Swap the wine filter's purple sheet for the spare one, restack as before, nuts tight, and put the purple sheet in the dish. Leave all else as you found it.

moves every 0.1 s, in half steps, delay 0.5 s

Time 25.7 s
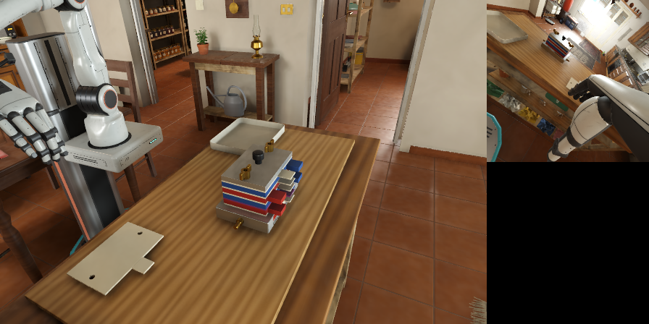C531 R358589430500600500591500460136t521485675i530648677m506649678r482650673l460647646e354505535

hold
R504490501
R510474503
R525466508500498500500
R549470511500496500500
R573476514500494500500
R590480519500492500500
R602480522500492500500
R602480524500492498500
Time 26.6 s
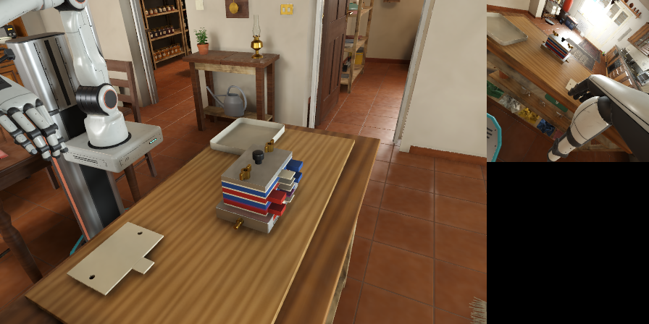C531 R361585430500600500592500460136t521484675i530648677m506649678r482650673l460647646e355505537

R601480528499492496500
R601480532498492498500
R598480538500492498500
R597480544501492496500
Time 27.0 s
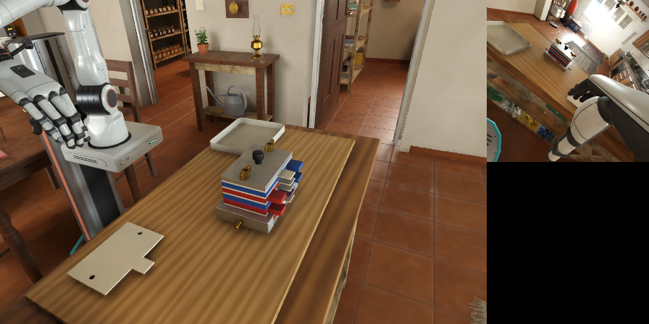C531 R379580434499600500594501465136t521484675i530648677m506649678r482650673l460647646e354505543

R590482547499494496500
R590482553499492496500
R587482556501492496500
R585482558501492496500
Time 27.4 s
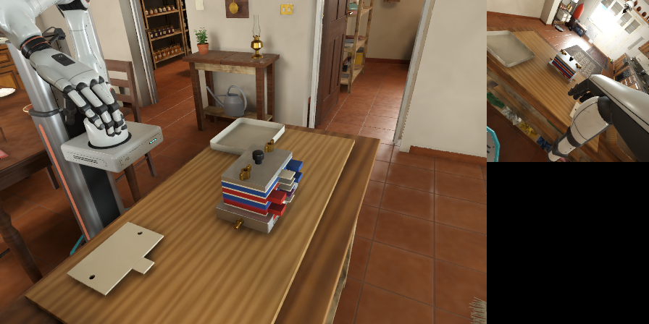C531 R401576441498600500596502471136t521484675i530648677m506649678r482650673l460647646e352506547

R582480564501492496500
R580482566500492498500
R577482569500494498500
R574482575501494496500
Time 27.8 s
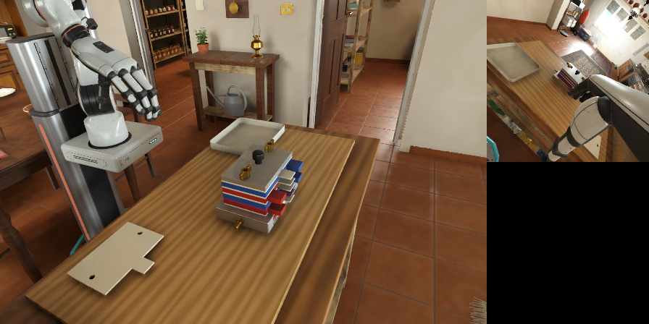C531 R419573451499600500597501476136t521484675i530648677m506649678r482650673l460647646e349506549

R566482578501492496500
R563482581501492496500
R561482583501492496500
R559482585502492498500
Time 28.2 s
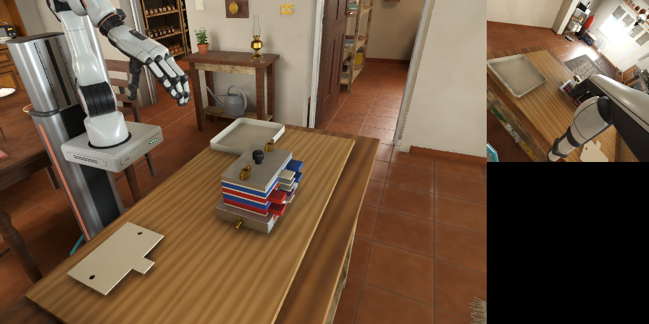C531 R439568467498600500598502481136t521484675i530648677m506649678r482650673l460647646e343507549

R557482585502492498500
R556484580502492498500
R545486567
R532492547501496496500
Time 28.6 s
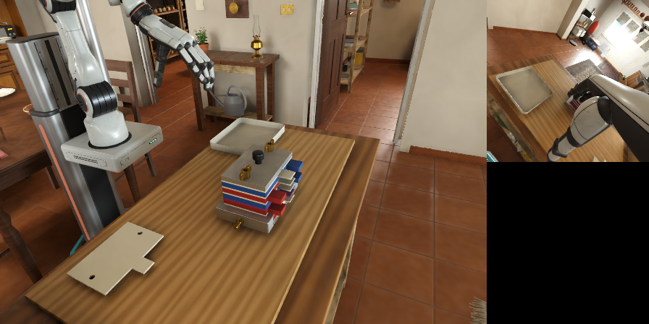C531 R452565482499600499599501486136t521484675i530648677m506649678r482650673l460647646e340507547

R517494527
R505498509
hold
R498500498502500500500
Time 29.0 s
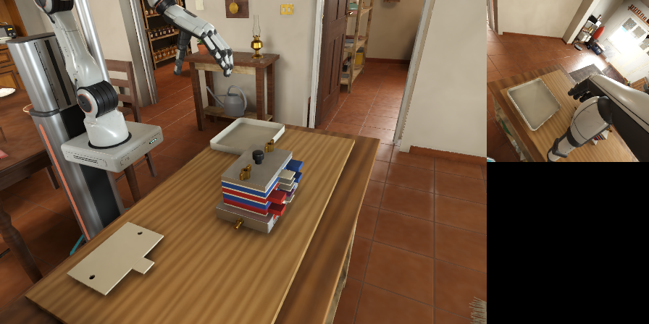C531 R465561502498600499600501492136t521484675i530648677m506649678r482650673l460647646e339506542

hold
hold
B500503500
B500510499
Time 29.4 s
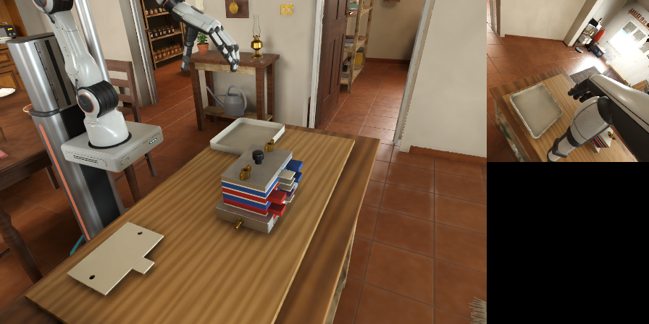C531 R468560505500600499600500493136t521484675i530648677m506649678r482650673l460647646e339506541

B500521498
B501532498
B501541497
B501548496
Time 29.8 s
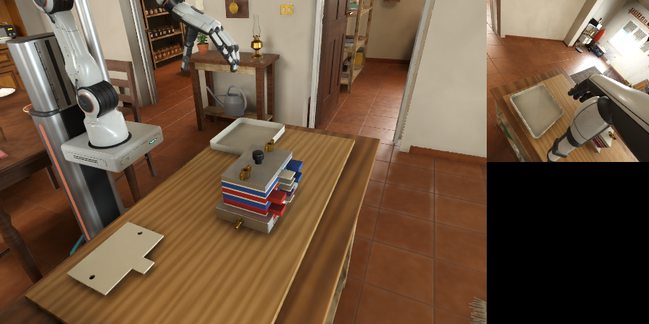C531 R468560505500600500600500493136t521484675i530648677m506649678r482650673l460647646e339506541

B501555496
B502560496
B502565495
B501566495
